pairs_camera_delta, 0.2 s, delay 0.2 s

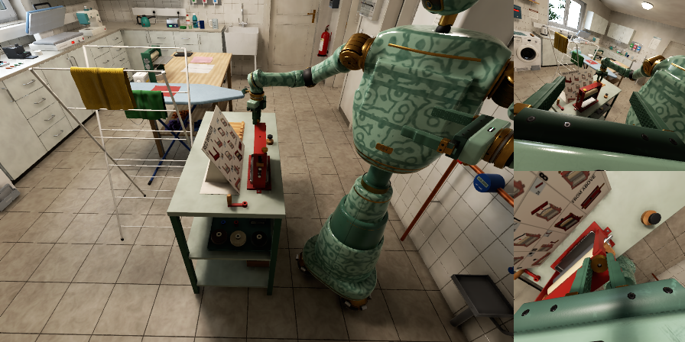R -2 -258 1244, -1 77 64, 51 -54 66, 25. L 355 -105 515, -58 -47 66, 81 -43 40, 110. Base. Camera 834, 2 -77 -64

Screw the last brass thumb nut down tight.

R: position x=+1 y=+2 z=-2 rotation rx=-0.4 ry=+38.3 rz=+31.3 grip=-25 | L: position x=+0 y=+1 z=-1 rotation rx=+0.1 ry=+0.0 rz=+0.0 | base forward=+0 left=+0 turn_left=+0.0
